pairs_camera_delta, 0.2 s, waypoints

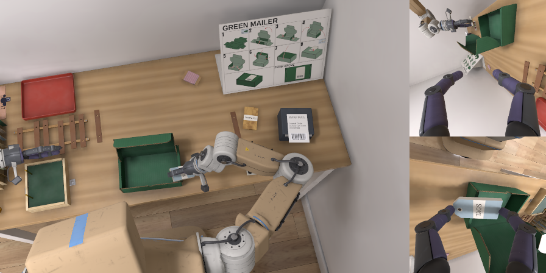R -72 123 1358, -42 24 88, -87 16 -46, 85, tips 0 -53 146, 0 49 146. L -477 45 1248, 90 -14 41, -38 20 90, 57, tips 0 37 146, 0 -36 147. Base. Camera 1438, 0 -35 -94

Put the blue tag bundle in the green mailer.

R: position x=-53 y=+5 z=+3 rotation rx=+3.4 ry=+2.0 rz=-3.4 grip=-15 thumb thumb_x=+0 thumb_y=+10 thumb_z=+0 index index_x=+0 index_y=-16 index_z=-1 | L: position x=+0 y=+0 z=+0 grip=+1 thumb thumb_x=+0 thumb_y=+0 thumb_z=+0 index index_x=+0 index_y=+0 index_z=+0
